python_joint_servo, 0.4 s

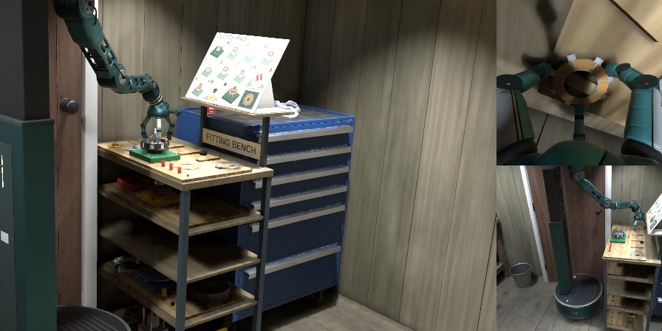R joints -24 38 48 -25 -53 -140, 606 190 867, 0 0 -100, -99 13 0, 92, tips 0 -56 152, 46 26 152, -46 27 152. Torso joints 762. Base. Camera -1072 -1739 1395, 74 63 -24, 66 -75 6
arm.servo_j([-0.411, 0.663, 0.843, -0.428, -0.925, -2.444])
arm.gripper.move(0.092)
arm.move_thumb(0.000, -0.056, 0.152)
arm.move_index(0.046, 0.026, 0.152)
arm.move_middle(-0.046, 0.027, 0.152)
torso.move(0.762)
base.move(0.000, 0.000, 0.000)

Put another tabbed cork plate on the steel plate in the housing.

arm.servo_j([-0.405, 0.618, 0.977, -0.416, -1.014, -2.463])
arm.gripper.move(0.075)
arm.move_thumb(0.000, -0.035, 0.150)
arm.move_index(0.018, 0.011, 0.146)
arm.move_middle(-0.018, 0.010, 0.146)
